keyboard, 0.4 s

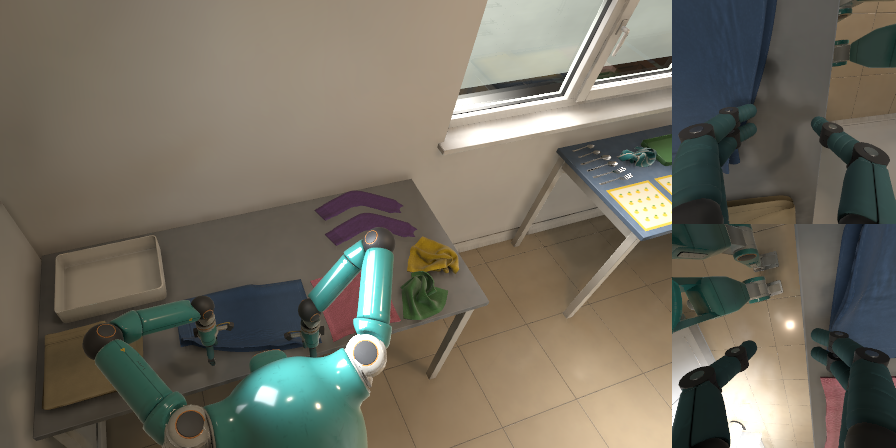R 15 1501 704, 4 99 -13, -23 14 96, 60, tips 0 -39 146, 12 37 147, -12 38 147. L -313 1503 700, 2 99 -14, 23 -14 -96, 61, tips 0 39 145, 12 -38 147, -12 -39 146. Base. Camera 1567, 5 76 65, 100 -7 0

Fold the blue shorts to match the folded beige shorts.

R> x1 B 10 -2 -10.9
